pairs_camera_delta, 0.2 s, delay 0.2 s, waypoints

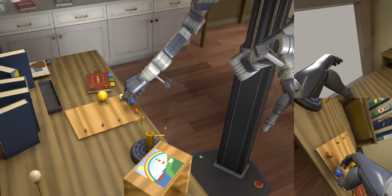R -70 2 1378, -26 55 79, -79 35 -50, 34, tips 15 23 124, 24 72 125, 7 72 125, -10 40 66, -21 39 59. L 313 89 672, -35 92 16, -29 -27 92, 96, tips 15 12 123, 21 -106 124, 4 -106 125, -13 -107 122, -28 -104 102. Base. Camera 847, 1 -82 -58

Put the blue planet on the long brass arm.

R: position x=+1 y=+7 z=+6 rotation rx=-0.1 ry=+0.4 rz=+0.4 grip=-6 thumb thumb_x=+0 thumb_y=+3 thumb_z=+0 index index_x=+0 index_y=-4 index_z=+0 middle middle_x=+0 middle_y=-4 middle_z=+0 ring ring_x=+0 ring_y=+0 ring_z=+0 little little_x=+0 little_y=+1 little_z=+0 | L: position x=+0 y=+0 z=+0 rotation rx=+0.7 ry=-0.2 rz=-0.5 | base forward=+0 left=+0 turn_left=+0.0
